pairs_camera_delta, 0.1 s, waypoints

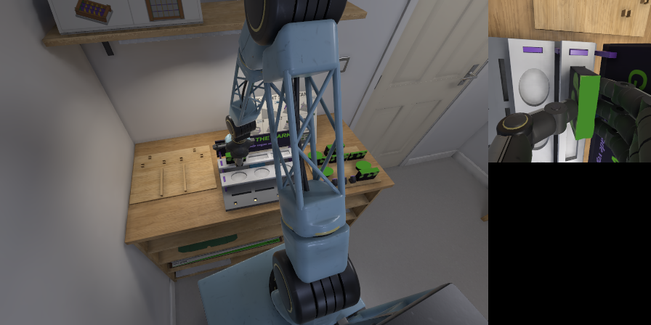R -35 -21 1006, -8 41 91, -20 -90 38, 19, tips 0 0 169, 30 42 179, 0 42 178, -30 42 178. Base. Camera 1781, 0 -64 -77

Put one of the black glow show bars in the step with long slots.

position x=-1 y=+0 z=+5 rotation rx=-2.2 ry=+0.1 rz=+0.0 grip=-14 thumb thumb_x=+0 thumb_y=+10 thumb_z=-5 index index_x=+0 index_y=-7 index_z=-1 middle middle_x=+0 middle_y=-8 middle_z=-1 ring ring_x=+0 ring_y=-7 ring_z=-1 | base forward=+0 left=+0 turn_left=+0.0
